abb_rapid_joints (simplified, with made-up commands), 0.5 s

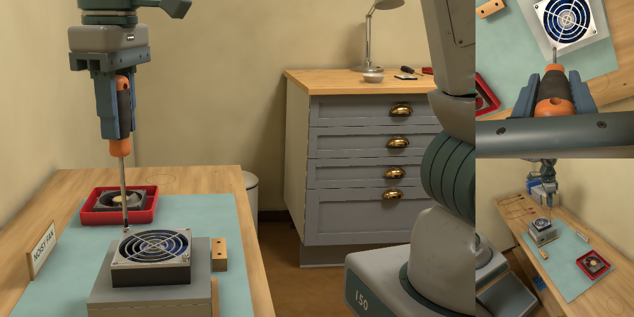R joints 2 12 -19 99 4 70 8, 489 -145 271, 0 0 -100, 51 86 0, 32. Torso joints 462. Camera 504 438 408, -27 -91 -30, -96 28 0
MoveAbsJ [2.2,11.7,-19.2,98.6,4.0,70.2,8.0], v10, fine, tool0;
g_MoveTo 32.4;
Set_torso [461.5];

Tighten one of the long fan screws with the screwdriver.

MoveAbsJ [-4.4,12.5,-26.8,98.6,5.9,70.3,73.2], v80, fine, tool0;
g_MoveTo 22.5;
